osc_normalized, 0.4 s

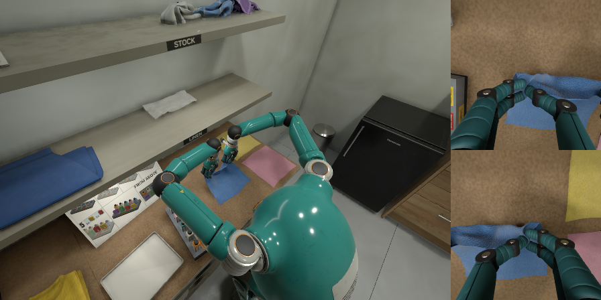R 514 -140 87, 13 1 -99, 3 -100 0, 0, tips 0 -6 143, 12 7 145, -12 6 145. L 510 0 87, 13 0 -99, 4 -100 0, 0, tips 0 6 143, 12 -7 145, -12 -7 145. Base. Camera -28 435 949, 50 -51 -70, -68 -73 5

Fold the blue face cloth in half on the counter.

[0.042, -0.003, -0.031, -0.005, -0.006, 0.000, 1.00, 0.000, 0.000, 0.000, 0.000, 0.000, 0.000, 0.000, 0.000, 0.000, 0.042, 0.000, -0.028, 0.008, -0.014, 0.000, 1.00, 0.000, 0.000, 0.000, 0.000, 0.000, 0.000, 0.000, 0.000, 0.000, 0.000, 0.000, 0.000]
